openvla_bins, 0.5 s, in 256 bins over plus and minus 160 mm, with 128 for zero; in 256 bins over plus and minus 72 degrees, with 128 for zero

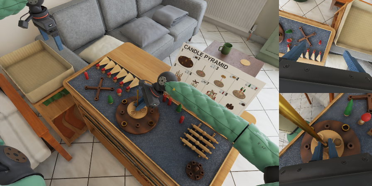R -11 68 855, -64 57 52, -21 -77 60, 16. L -406 -237 796, -1 62 79, -77 -51 39, 110. Camera 1566, 2 -61 -79

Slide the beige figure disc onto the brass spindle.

128 128 128 128 128 128 0 120 134 140 126 132 128 255
